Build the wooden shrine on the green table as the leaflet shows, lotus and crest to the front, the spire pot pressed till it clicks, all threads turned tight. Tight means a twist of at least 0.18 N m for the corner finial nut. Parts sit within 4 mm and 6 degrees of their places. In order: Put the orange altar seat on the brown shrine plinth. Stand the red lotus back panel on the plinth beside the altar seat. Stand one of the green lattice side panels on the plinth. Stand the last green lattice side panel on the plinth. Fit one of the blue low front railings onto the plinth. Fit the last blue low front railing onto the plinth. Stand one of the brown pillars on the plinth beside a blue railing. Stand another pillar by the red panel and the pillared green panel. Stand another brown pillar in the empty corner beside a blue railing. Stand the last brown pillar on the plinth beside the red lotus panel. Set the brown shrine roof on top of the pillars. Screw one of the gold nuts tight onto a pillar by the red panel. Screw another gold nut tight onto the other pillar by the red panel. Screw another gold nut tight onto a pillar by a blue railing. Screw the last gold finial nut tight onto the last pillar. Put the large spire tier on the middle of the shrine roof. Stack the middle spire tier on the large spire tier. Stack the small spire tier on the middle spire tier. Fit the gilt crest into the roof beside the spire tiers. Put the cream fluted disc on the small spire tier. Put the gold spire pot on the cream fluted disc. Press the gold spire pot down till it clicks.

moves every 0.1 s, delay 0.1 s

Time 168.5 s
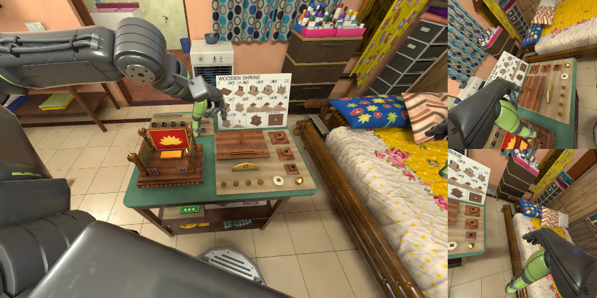C550 R607559298500600500554500584096t515488623i521606624m504606625r487607622l472604602e634544220 L491570329502600500433501426058t515501625i521404627m504454595r490460566l479461559e398528305 E518550

Lm501501493
hold
hold
L504505507500497500500t500494501i500504501
L508512515500494500500t500483502i500512502
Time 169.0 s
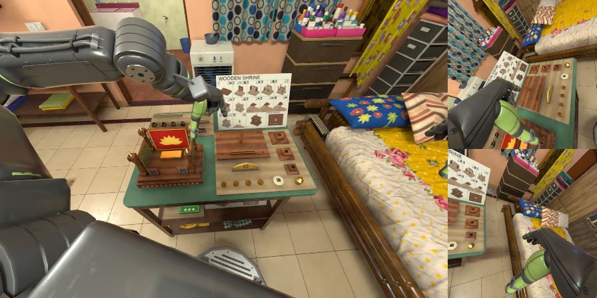C550 R606559298500600500554500584096t515488623i521606624m504606625r487607622l472604602e634544220 L491570329502600500433501426072t515512623i516394624m506456574r490460566l479461559e398528305 E518550

L512517521500492500500i499512501
L514519525500490500500t499487500i499514500
L517523530500488500500t500489500i500512500
L519526533501486499500t499488500i500512500e530501520
L520527535501485499500t500487500i500513500
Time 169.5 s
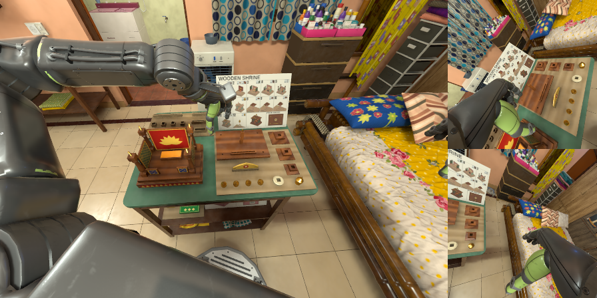C550 R606559298500600500554500584096t515488623i521606624m504606625r487607622l472604602e634544220 L498580342501600499446499416043t515492625i515413625m506456574r490460566l479461559e407529313 E518550

L520527536501485500500t500489500i500512500
L520529537500485500500t500491500i500512500
L521529537500485499500t500492500i500505500
L521529537501485499500t500497500i500505500e540511515
L520528538501485500500i500502500
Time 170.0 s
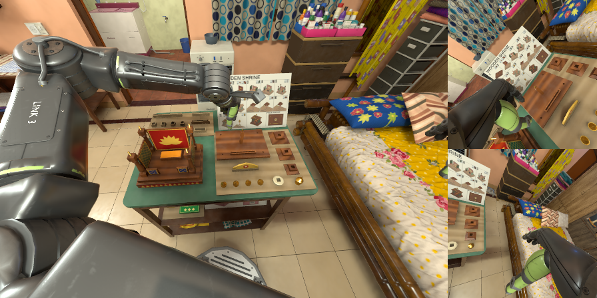C550 R606559298500600500554500584096t515488623i521606624m504606625r487607622l472604602e633544220 L508594360501600498468499405020t515477625i515429625m506456574r490460566l479461559e426534324 E518550

L520527538501485500500t501491497i501512497m500500499r500500499l500500499
L520528537501484500500t500498500i500501500m500500501r500500501l501500500
L519527534501485499500t501489498i501509498m500500499r500500499l500500499
L517526530501488499500t501484495i502514495m500500497r500500497l501500497
L512526523501491500500t500503501i500497501m500500501r500500501l500500501e536520500
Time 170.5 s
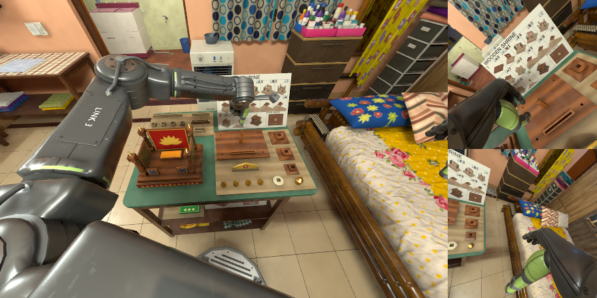C550 R606559297500600500554500584096t515488623i521606624m504606625r487607622l472604602e633544220 L520612381501600498498498400009t515470624i516436625m506456574r490460566l479461559e449543329 E518550

L507525514501494500500m500500502r500500502
L503521507i498488503m500500502r500500502l500500502
L500517502
L499509500
L499504499
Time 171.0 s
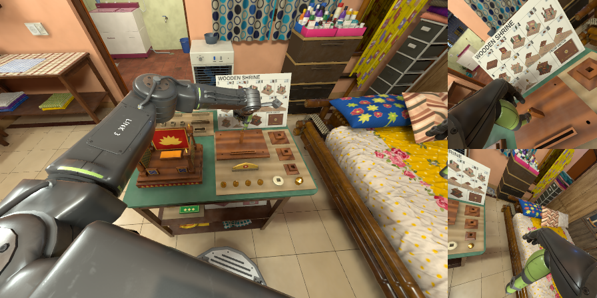C550 R606559297500600500554500584096t515488623i521606624m504606625r487607622l472604602e633544220 L524625389501600498508498400012t515472625i515433625m506456574r490460566l479461560e460552329 E518550

hold
L499499499500499500500
hold
hold
L497509500
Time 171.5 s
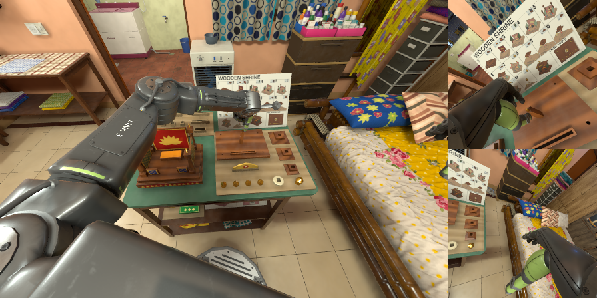C550 R606559297500600500554500584096t515488623i521606624m504606625r487607622l472604602e633544220 L524626389501600499509499400013t515473625i515433625m506456574r490460566l479461560e461553329 E518550

L495518500500499499500
L495524500
L497523500
L499521499e508512498
L499516499e508508498
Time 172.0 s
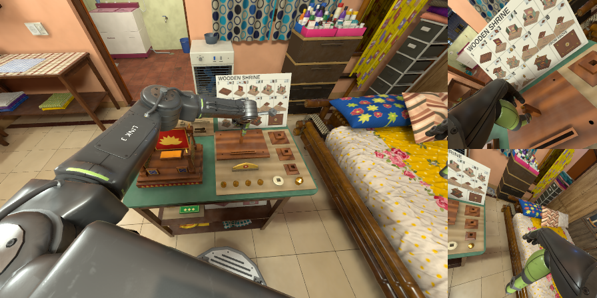C550 R606559297500600500554500584096t515488623i521606624m504606625r487607622l472604602e633544220 L522635389502600498510498400013t515473625i515433625m506456574r490460566l479461560e461559328 E518550

L499508499
hold
Lm500500502
L501502498
Lt500493500i500503501
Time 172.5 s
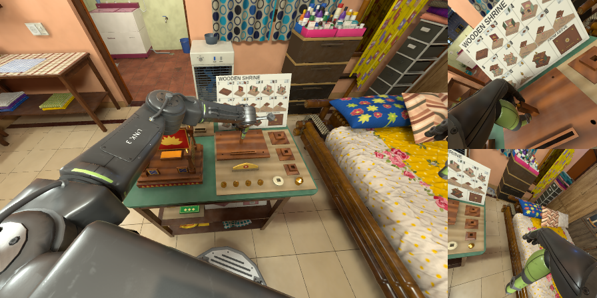C550 R606559297500600500554500584096t515488623i521606624m504606625r487607622l472604602e633544220 L522640390502600499510499401013t515473625i515433625m506456573r490460566l479461560e463561328 E518550

hold
L500499498i500505500
Lt500494500i501507500
Lt500494500i501507500
Lt500493498i501507498m500500499
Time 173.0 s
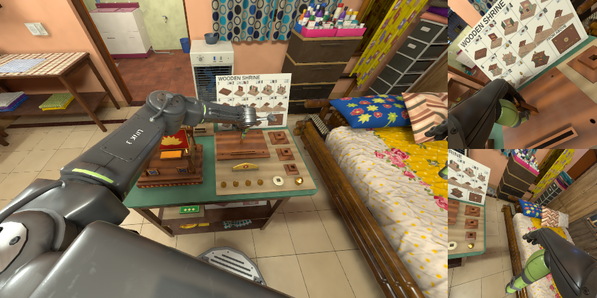C550 R606559297500600500554500584096t515488623i521606624m504606625r487607622l472604602e633544220 L522640389502600499510499400005t515466625i515437626m506456575r490460566l479461560e463561328 E518550

Lt502478491i504521491m500500497r500500498l500499498
Lt504465482i507534482r500500497l501500497
Lt503469485i505530485m500500497r500500497l501500497
Lt503471486i504529486m500500497r500500497l501499497
Lt503473487i505527487m500500497r500500497l501500498
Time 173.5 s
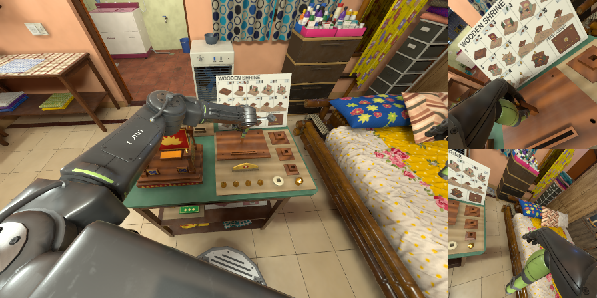C550 R606559297500600500554500584096t515488623i521606624m504606625r487607622l472604602e633544220 L523641389502600499510498400001t516464624i516439626m506456572r490460564l479461557e463561328 E518550

Lm500500497r500500497l500500498
Lm500500497r500500497l500500498
hold
Li505526488m500500497r500499497l500499498
L498497499
Lm500500497l500499498
hold
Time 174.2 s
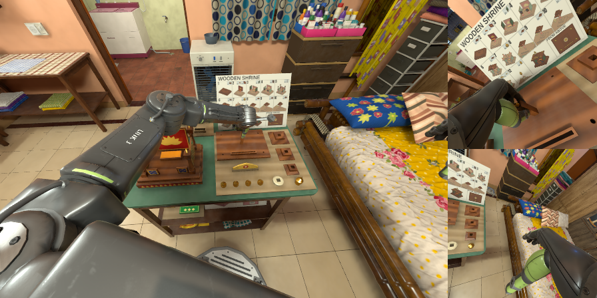C550 R606559297500600500554500584096t515488623i521606624m504606625r487607622l472604602e633544220 L522641389502600499510498400002t515464624i516440625m507455566r490459558l479460552e463561328 E518550

Lt502479492i503519492m500500497r500499499l500499499
Lt502482493i503517493m500499498l500499499
hold
Lr499499499l502503503
Ll502503503
hold
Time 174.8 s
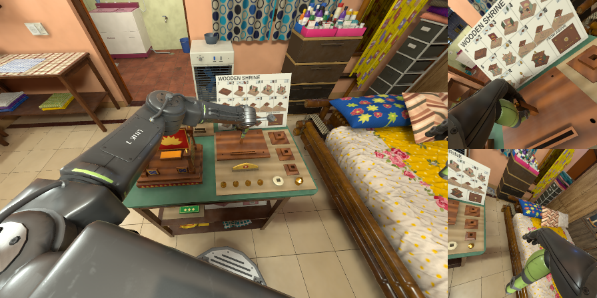C550 R606559297500600500554500584096t515488623i521606624m504606625r487607622l472604602e633544219 L522641389502600499510499400003t515464624i516439625m507454563r490458556l479459551e463561328 E518550

Ll501501502
hold
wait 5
L498486499
L498474499
L497463500
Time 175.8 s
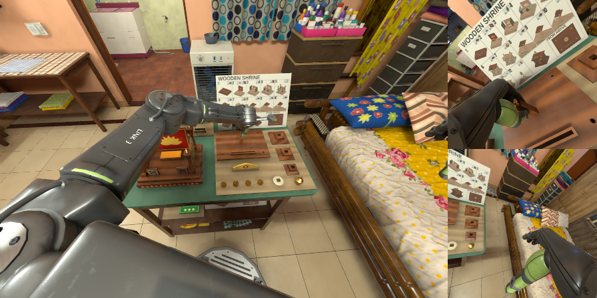C550 R606559297500600500554500584096t515488623i521606624m504606625r487607622l472604602e633544219 L522639389502600499510498400003t515464624i516439625m507454563r490458556l479462554e462560328 E518550

L497458500
L498453500e495475501
L498452499e495473500
L497451499e496475500
L493453498e492477499
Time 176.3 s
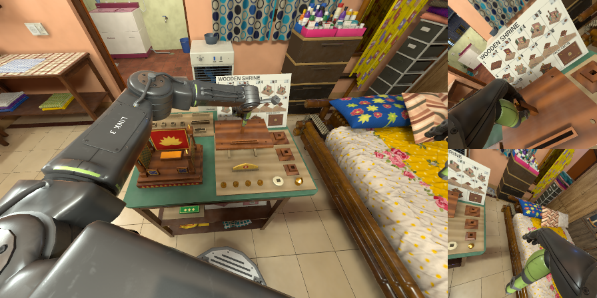C550 R606560297500600500554500584096t515488623i521606624m504606625r487607622l472604602e633544219 L522618389502600499509499400003t515464624i516439625m507454563r490458556l479462554e458548329 E518550

L488453496e487478499
L482458494e482479498
L475464491500499500500e476480497
L469469489e471482496
L465476486e465486494
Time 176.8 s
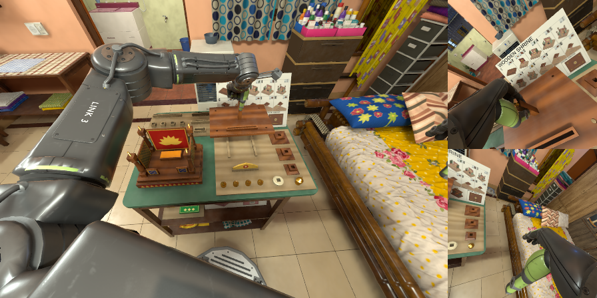C550 R606559297500600500554500584096t515488623i521606624m504606625r487607622l472604602e633544220 L515596387502600499510499400003t515464624i516439625m507454563r490458556l479462554e448536328 E518550

L463482485e464491493
L462485485e465493492
L462487485e464495490
L461488485e464496488
L461487485e464497486
